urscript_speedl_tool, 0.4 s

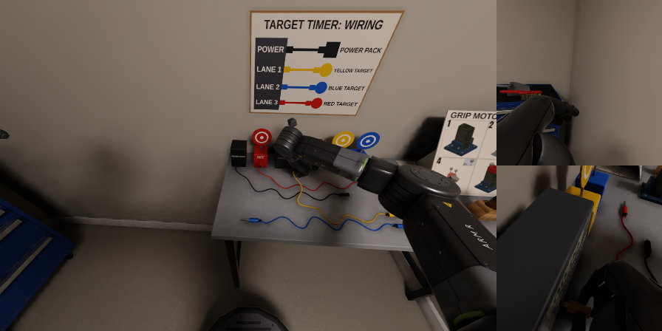R 187 474 506, -19 89 42, 97 24 -8, 1, tips 16 35 105, 19 57 107, 6 45 63, -10 43 57, -22 41 51. L -480 127 249, -16 60 78, 93 36 -9, 96, tips 15 12 123, 21 -106 124, 4 -106 125, -13 -107 122, -28 -104 102. Base. Head 0 38. Camera 503, 0 67 74, 100 0 0

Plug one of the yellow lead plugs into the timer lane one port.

speedl(in_tool([0.020, -0.002, 0.006, 0.00, 0.00, 0.00]), a=5) # right
rq_move(254) # right
set_thumb([0.000, 0.011, -0.009]) # right
set_index([0.004, -0.010, -0.010]) # right
set_middle([0.000, 0.000, 0.000]) # right
set_ring([0.000, 0.000, 0.000]) # right
set_little([0.000, 0.000, 0.000]) # right
speedl(in_tool([-0.001, 0.000, -0.003, 0.00, 0.00, 0.00]), a=5) # left
rq_move(0) # left
set_thumb([0.000, 0.000, 0.000]) # left
set_index([0.000, 0.000, 0.000]) # left
set_middle([0.000, 0.000, 0.000]) # left
set_ring([0.000, 0.000, 0.000]) # left
set_little([0.000, 0.000, 0.000]) # left
set_base([0.000, 0.000, 0.000])
set_head([0.00, 0.00])
